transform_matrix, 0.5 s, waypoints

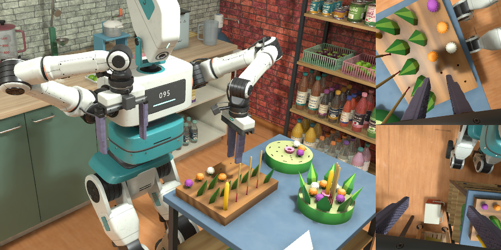R 303 -277 1107, 0 0 -100, 0 100 0, 128. L 404 107 957, -1 1 -100, -98 22 1, 35. Base. Camera 1262 -897 1752, -66 60 -46, 66 75 3
right matrix: -1.000 0.000 0.000 0.303 0.000 1.000 -0.001 -0.277 0.000 -0.001 -1.000 1.107; gripper: 0.128
left matrix: -0.219 -0.976 -0.006 0.404 -0.976 0.219 0.013 0.107 -0.011 0.008 -1.000 0.957; gripper: 0.035
base: 0.000 0.000 0.000

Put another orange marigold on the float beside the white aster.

right matrix: -1.000 0.000 0.000 0.303 0.000 1.000 0.000 -0.277 0.000 0.000 -1.000 1.107
left matrix: -0.185 -0.983 0.000 0.400 -0.983 0.185 0.005 0.056 -0.005 0.001 -1.000 0.926
